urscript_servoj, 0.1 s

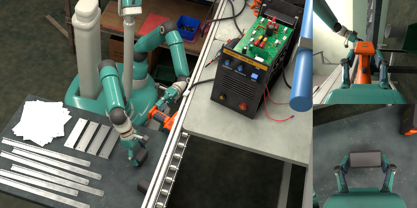R joints 60 -8 87 14 64 -53, 303 -586 705, 48 -12 -87, -25 -97 0, 75. L joints -43 40 103 96 61 -43, 303 -296 712, -34 -94 -1, -2 1 -100, 54. Torso joints 66. Camera 581 -1707 2342, -13 66 -74, 96 27 6
servoj([1.0511, -0.1359, 1.5109, 0.2389, 1.1197, -0.9281]) # right
rq_move(55) # right
servoj([-0.7547, 0.6951, 1.8039, 1.6746, 1.0728, -0.7470]) # left
rq_move(113) # left
set_torso([0.066])

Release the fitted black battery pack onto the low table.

servoj([1.0493, -0.1392, 1.5180, 0.2375, 1.1149, -0.9250]) # right
rq_move(6) # right
servoj([-0.7549, 0.6942, 1.8044, 1.6781, 1.0756, -0.7657]) # left
rq_move(139) # left
